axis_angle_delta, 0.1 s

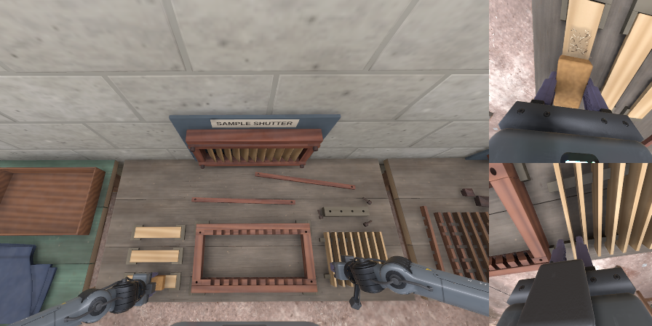R 119 -355 88, 0 0 -100, 0 -100 0, 23. L 58 369 32, 0 1 -100, 100 0 0, 50. Base. Head 0 69. Camera 216 0 943, 36 0 -93, 0 -100 0

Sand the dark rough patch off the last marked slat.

right position: 0.0 -0.1 0.0
left position: 0.0 -2.5 -0.3; rotation: -0.91 -0.31 0.28 0.3; gripper: 4.1
base: 0.0 0.0 0.0
